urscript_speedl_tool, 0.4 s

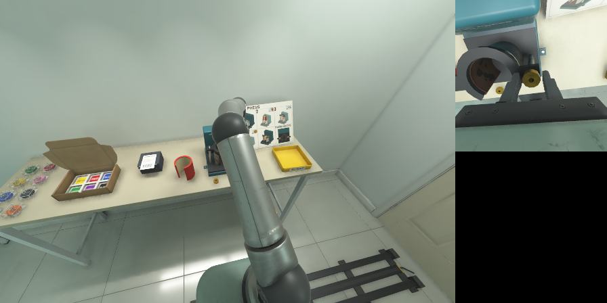R 50 563 684, 0 100 0, 99 0 14, 38. Base. Head -11 43. Camera 742, 0 68 73, 100 0 0

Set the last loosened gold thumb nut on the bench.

speedl(in_tool([0.000, -0.001, 0.002, 0.00, 0.00, 0.05]), a=5)
rq_move(255)
set_base([0.000, 0.000, 0.000])
set_head([0.00, 0.00])
